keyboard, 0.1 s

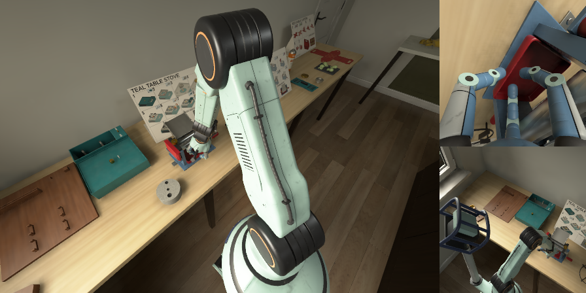R -107 655 497, -21 95 22, -66 -31 68, 26, tips 0 -21 146, 18 11 146, -18 10 146. Base. Camera 700, 0 78 63, 100 0 0

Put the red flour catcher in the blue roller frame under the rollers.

> d1 r6 s1
